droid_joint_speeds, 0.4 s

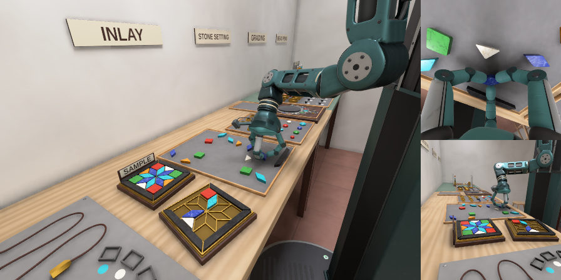R joints 48 -17 100 35 -104 62, 231 -77 15, 0 0 -100, -30 -95 0, 20, tips 0 -18 135, 16 9 136, -17 10 137. Torso joints 811. Base. Camera 226 534 352, 27 -87 -41, -96 -27 -5

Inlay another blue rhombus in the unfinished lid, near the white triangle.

[-0.43, 0.05, 0.09, 0.09, 0.08, 0.34, 0.96, 0.000, -0.002, 0.004, -0.001, 0.004, 0.001, 0.000, 0.000, 0.000, 0.000, 0.000, 0.000, 0.000]
